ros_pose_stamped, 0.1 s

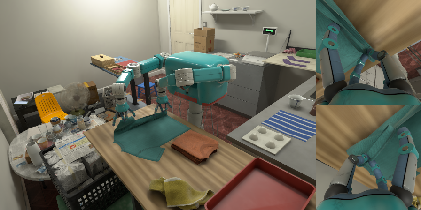R 590 -89 102, 0 -1 -100, 3 100 -1, 0, tips 0 -6 123, 76 0 122, 0 8 124, -76 0 122. L 288 -58 48, 1 1 -100, -2 -100 -1, 1, tips 0 5 124, 75 0 122, 0 -9 124, -80 0 120. Base. Camera 1116 890 760, -56 -68 -46, -75 66 -7
right_pose: {position: {x: 0.5895, y: -0.0891, z: 0.1024}, orientation: {x: -0.016, y: -1.000, z: 0.005, w: 0.002}}
right_gripper: {position: 0.0001}
right_thumb: {thumb_x: 0.0000, thumb_y: -0.0055, thumb_z: 0.1233}
right_index: {index_x: 0.0755, index_y: 0.0000, index_z: 0.1215}
right_middle: {middle_x: 0.0000, middle_y: 0.0080, middle_z: 0.1238}
right_ring: {ring_x: -0.0756, ring_y: 0.0000, ring_z: 0.1218}
left_pose: {position: {x: 0.2880, y: -0.0584, z: 0.0482}, orientation: {x: -1.000, y: 0.009, z: -0.003, w: 0.006}}
left_gripper: {position: 0.0010}
left_thumb: {thumb_x: 0.0000, thumb_y: 0.0049, thumb_z: 0.1241}
left_index: {index_x: 0.0750, index_y: 0.0000, index_z: 0.1216}
left_middle: {middle_x: 0.0000, middle_y: -0.0095, middle_z: 0.1240}
left_ring: {ring_x: -0.0804, ring_y: 0.0000, ring_z: 0.1204}
base: {forward: 0.0000, left: 0.0000, turn_left: 0.000}

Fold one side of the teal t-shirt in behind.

right_pose: {position: {x: 0.5866, y: -0.1054, z: 0.1016}, orientation: {x: -0.029, y: -1.000, z: 0.005, w: 0.002}}
right_gripper: {position: 0.0000}
right_thumb: {thumb_x: 0.0000, thumb_y: 0.0228, thumb_z: 0.1004}
right_index: {index_x: 0.0755, index_y: 0.0000, index_z: 0.1216}
right_middle: {middle_x: 0.0000, middle_y: -0.0308, middle_z: 0.0877}
right_ring: {ring_x: -0.0757, ring_y: 0.0000, ring_z: 0.1217}
left_pose: {position: {x: 0.2869, y: -0.0657, z: 0.0478}, orientation: {x: -1.000, y: 0.023, z: -0.002, w: 0.006}}
left_gripper: {position: 0.0000}
left_thumb: {thumb_x: 0.0000, thumb_y: -0.0255, thumb_z: 0.0994}
left_middle: {middle_x: 0.0000, middle_y: 0.0294, middle_z: 0.0874}
left_ring: {ring_x: -0.0845, ring_y: 0.0000, ring_z: 0.1175}
base: {forward: 0.0002, left: -0.0020, turn_left: 0.034}
